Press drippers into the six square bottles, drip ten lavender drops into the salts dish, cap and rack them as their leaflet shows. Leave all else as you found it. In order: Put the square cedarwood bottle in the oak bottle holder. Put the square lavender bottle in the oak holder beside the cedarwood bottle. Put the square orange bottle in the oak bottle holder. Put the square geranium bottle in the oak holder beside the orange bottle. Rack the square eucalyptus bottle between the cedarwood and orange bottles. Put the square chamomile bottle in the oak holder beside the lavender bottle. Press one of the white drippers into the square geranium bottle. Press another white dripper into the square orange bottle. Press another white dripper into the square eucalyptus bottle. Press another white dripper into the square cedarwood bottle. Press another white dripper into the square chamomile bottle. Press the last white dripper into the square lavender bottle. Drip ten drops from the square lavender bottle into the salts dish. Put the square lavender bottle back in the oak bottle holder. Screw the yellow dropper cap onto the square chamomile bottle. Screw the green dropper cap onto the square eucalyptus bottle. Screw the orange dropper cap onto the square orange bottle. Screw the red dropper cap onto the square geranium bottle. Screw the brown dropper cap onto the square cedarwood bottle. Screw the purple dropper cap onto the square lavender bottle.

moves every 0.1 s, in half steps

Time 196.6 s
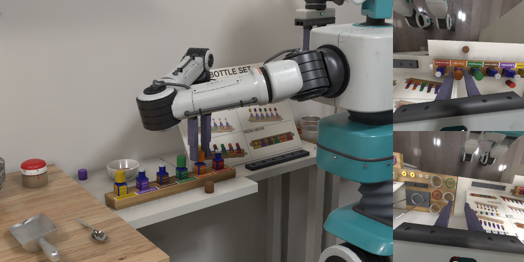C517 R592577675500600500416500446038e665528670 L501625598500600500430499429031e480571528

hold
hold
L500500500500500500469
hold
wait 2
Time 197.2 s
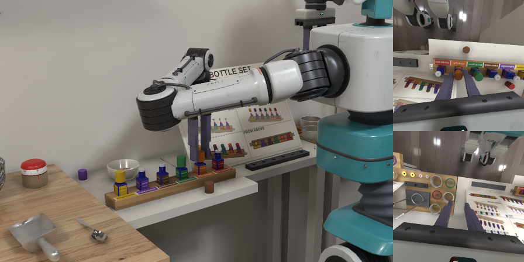C517 R592576675500600500416500446038e665528670 L501625598500600500430499428031e480571528

hold
hold
L500500500500504500500
L500500500500534500500
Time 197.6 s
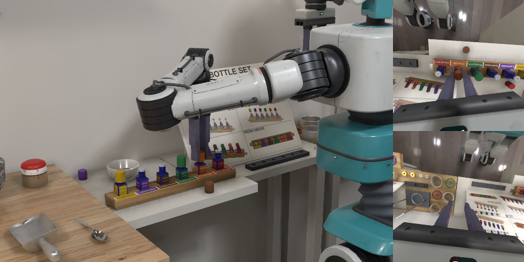C517 R592576675500600500416500446038e665528670 L501625598500600500430499428023e480571528

L500500500500572500500
L500500500500592500500
L500500500500598500500
L500500500500598500500
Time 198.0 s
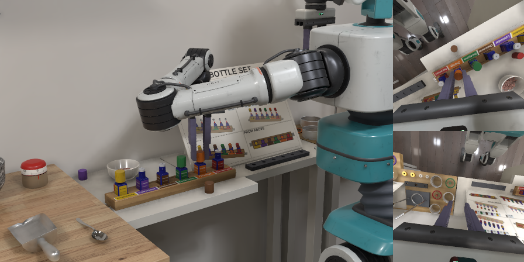C517 R592576675500600500416500446038e665528670 L501625598500600500401500485023e480571528

L500500500500598500500
L500500500500598500500
L500500500500598500500e499492499
L500500500500596500500
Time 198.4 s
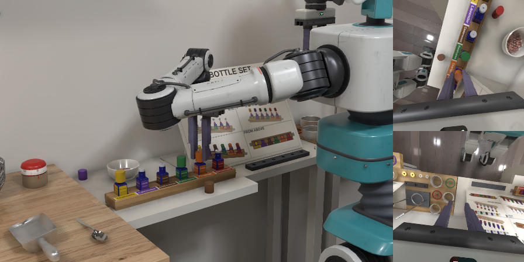C517 R592576675500600500416500446038e665528670 L501625598500600500417500556023e480570527

L500500500499596501500
L500502500499598501500
L499500499500598500500
L499500499500598500500
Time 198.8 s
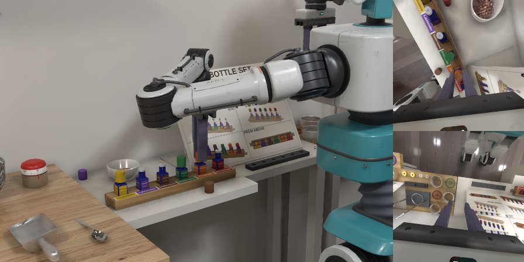C517 R592576675500600500416500446038e665528670 L501625598500600500477500597023e480569527

L499502499500598500500
L500502500499598501500e499492504
L499500501499598501500
L497502500500598500500
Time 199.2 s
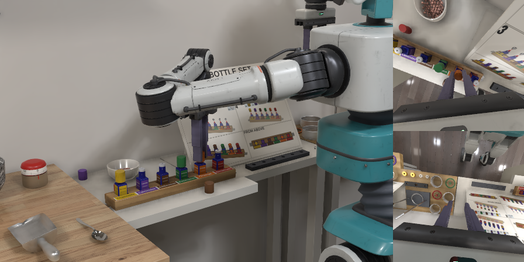C517 R592576675500600500416500446038e665528670 L502625598500600499549501587023e480568528

L497502500500596500500
L497502500501584501500
L499502501501570501500
L499500501501552501500
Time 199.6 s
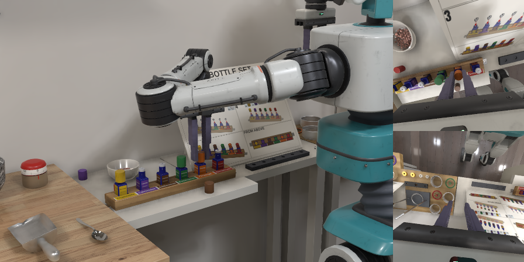C517 R592576675500600500416500446038e665528670 L501625598500600500591500542023e480568527

L499502501500540500500
L500502500500526500500
L500502497500512500500
hold
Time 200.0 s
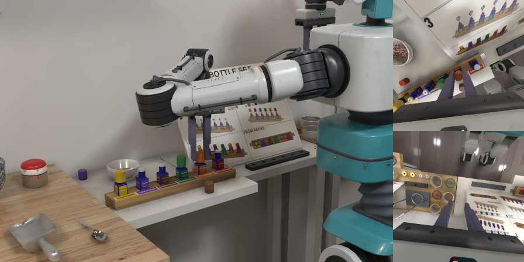C517 R592576675500600500416500446038e665528670 L501625599500600500597500525023e480568527

hold
L500502497499504501515
hold
hold
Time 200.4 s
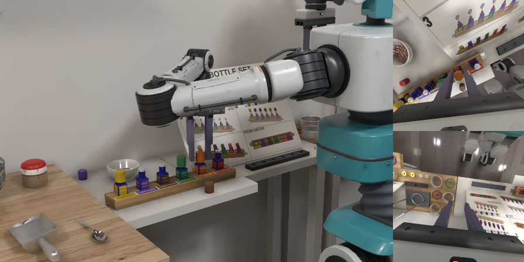C517 R592577675500600500416500446038e665528670 L501626598500600500597500523038e480568527

L500500500
L501490501500492500500
L501470501500472500500
L494450500500448500500
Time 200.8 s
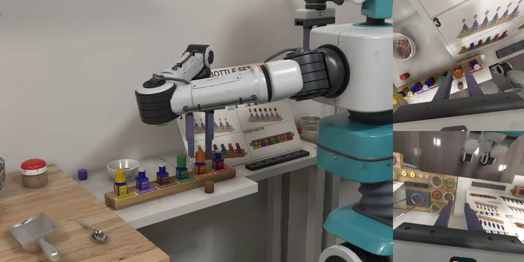C517 R592576675500600500416500446038e665528670 L501621598500600500593500537038e479568528

L483438495500424500500
L464444488500410500500
L438468478500406500500e500478463
L416490471500404500500e502480452
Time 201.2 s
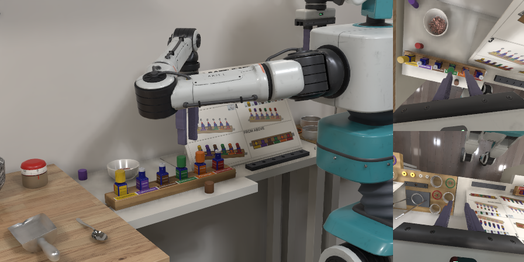C517 R592577675500600500416500446038e665528670 L491612595500600500549500587038e479563524

L406500467500404500500
L406500467500404500500
L406500467500404500500
L408502469499404501500
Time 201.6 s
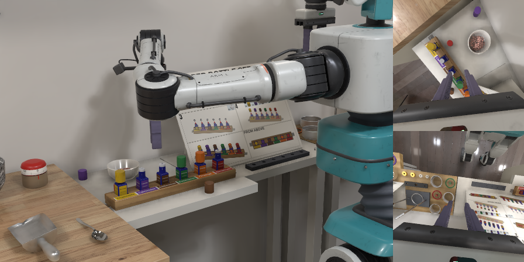C517 R592576675500600500416500446038e665528670 L470612587501600500477500597038e480561516

L411504469499404501500
L416512471500406503500
L429524475500406503500
L443540481500404503500
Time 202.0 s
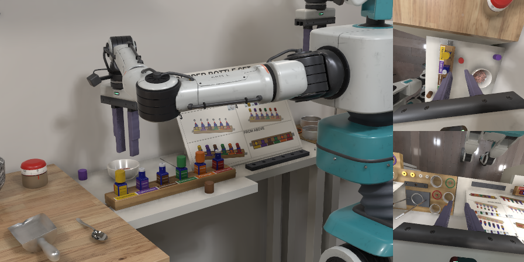C517 R592576675500600500416500446038e665528670 L453616581500600500417500556038e481562513

L457554486499404501500e503504494
L472562492500412500500
L486558495501430501500
L496544499500452503500
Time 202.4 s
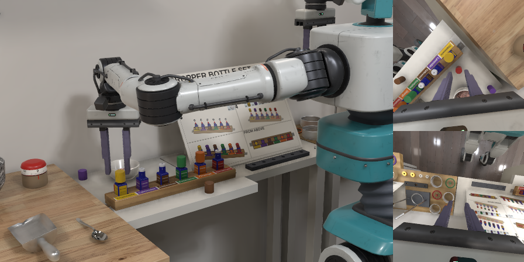C517 R592577675500600500416500446038e665528670 L448628579500600500400500500038e481563513

L499520501499476501500
L500506500500494500500
L500500500
hold
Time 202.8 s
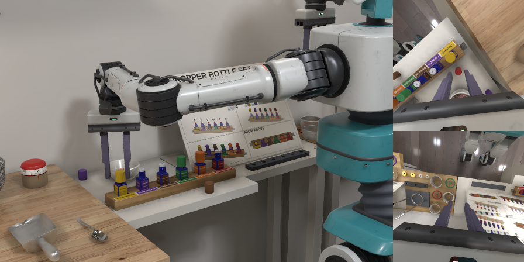C517 R592576675500600500416500446038e665528670 L448630580500600500400500494038e481564513

hold
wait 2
L500520500
L500540500
L500546500
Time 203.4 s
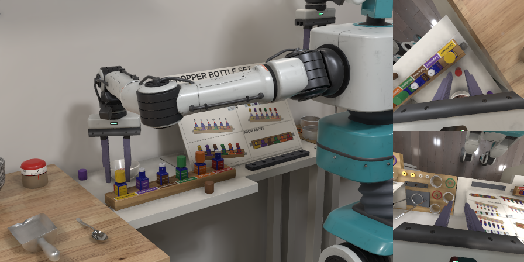C517 R592576675500600500416500446038e665528670 L448633580500600500400500494038e481565513

L501538501
L501522499
hold
L500500500
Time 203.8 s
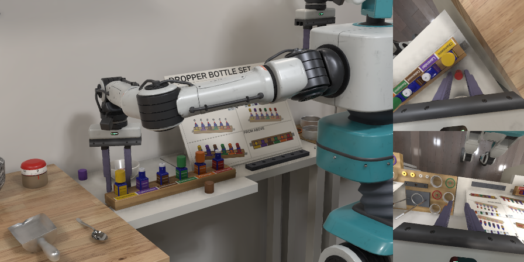C517 R592576675500600500416500446038e665528670 L448639580500600500400500494038e482566513

hold
L499500501500500500462
hold
hold
hold
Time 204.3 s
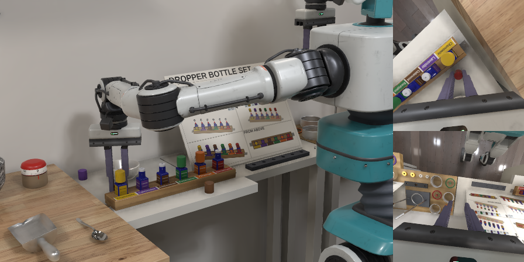C517 R592576675500600500416500446038e665528670 L448639580500600500400500494023e482566513

hold
hold
L501478499
L501450499
L507424501500494500500
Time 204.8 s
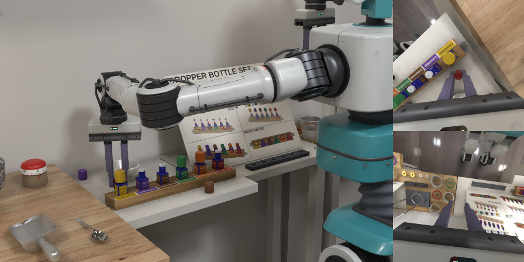C517 R592577675500600500416500446038e665528670 L448636580500600500400500494023e482565512

L517412508501484499500
L540418516501464499500
L563434525499442499500
L580460533499426499500
